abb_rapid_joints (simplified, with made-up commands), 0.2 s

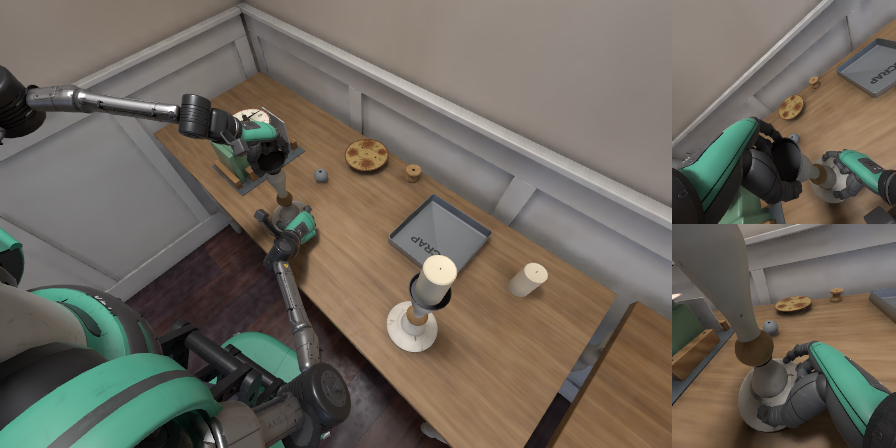R joints 27 19 -60 85 -17 -39 118, 517 49 26, 31 66 -68, 91 -41 2, 51, tips 26 4 124, 20 95 125, 6 45 65, -10 43 57, -22 41 52. L joints 103 39 -106 106 62 -58 63, 524 63 253, 0 0 -100, -97 25 0, 40, tips 15 -10 124, 16 -85 125, 7 -45 63, -10 -42 57, -22 -41 52. Torso joints 328. Base. Camera 174 -375 794, 42 33 -84, 51 -86 -8
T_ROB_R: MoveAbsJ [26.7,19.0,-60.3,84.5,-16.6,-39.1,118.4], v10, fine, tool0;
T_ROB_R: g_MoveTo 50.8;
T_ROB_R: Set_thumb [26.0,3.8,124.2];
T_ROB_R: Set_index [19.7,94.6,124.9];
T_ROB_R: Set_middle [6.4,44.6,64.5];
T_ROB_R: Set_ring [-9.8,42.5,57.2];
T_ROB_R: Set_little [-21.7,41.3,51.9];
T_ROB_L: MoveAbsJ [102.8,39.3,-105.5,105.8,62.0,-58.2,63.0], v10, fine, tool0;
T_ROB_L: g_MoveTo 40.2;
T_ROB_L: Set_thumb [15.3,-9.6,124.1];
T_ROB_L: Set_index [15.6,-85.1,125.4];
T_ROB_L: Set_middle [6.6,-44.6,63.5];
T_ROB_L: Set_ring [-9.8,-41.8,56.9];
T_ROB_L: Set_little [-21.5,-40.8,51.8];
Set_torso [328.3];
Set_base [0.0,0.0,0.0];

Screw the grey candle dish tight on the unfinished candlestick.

T_ROB_R: MoveAbsJ [27.3,18.2,-61.1,82.0,-14.8,-38.8,117.5], v60, fine, tool0;
T_ROB_R: g_MoveTo 35.5;
T_ROB_R: Set_thumb [15.0,4.8,125.2];
T_ROB_R: Set_index [14.8,88.6,125.9];
T_ROB_R: Set_middle [6.4,43.6,68.5];
T_ROB_R: Set_ring [-9.8,41.5,59.9];
T_ROB_R: Set_little [-20.7,40.3,54.9];
T_ROB_L: MoveAbsJ [102.0,40.9,-104.8,103.7,67.2,-52.9,50.8], v50, fine, tool0;
T_ROB_L: g_MoveTo 23.4;
T_ROB_L: Set_thumb [12.3,-26.6,122.1];
T_ROB_L: Set_index [16.6,-71.1,124.4];
T_ROB_L: Set_middle [6.6,-45.6,63.5];
T_ROB_L: Set_ring [-10.8,-42.8,55.9];
T_ROB_L: Set_little [-21.5,-41.8,51.8];
